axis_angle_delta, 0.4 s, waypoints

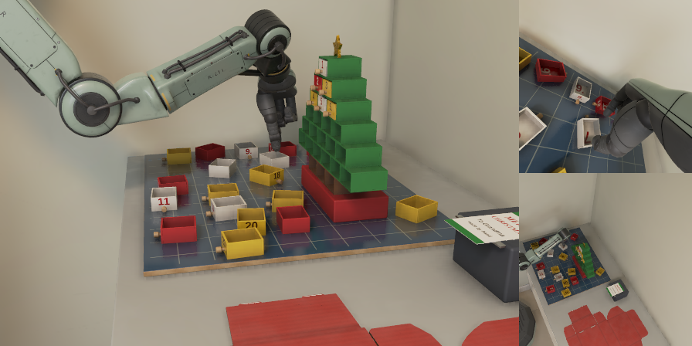R 677 167 67, 12 -5 -99, 31 95 -1, 27, tips 20 24 149, 20 88 150, 8 52 89, -13 48 79. Base. Camera 380 -938 363, 22 93 -31, 97 -23 -1

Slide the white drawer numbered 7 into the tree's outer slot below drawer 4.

position: -0.6 0.6 0.1; rotation: -0.21 -0.32 -0.93 29.6; gripper: 2.9; thumb: 0.0 -0.1 0.0; index: 0.0 0.1 0.0; middle: -0.1 0.0 0.0; ring: 0.0 0.1 0.0
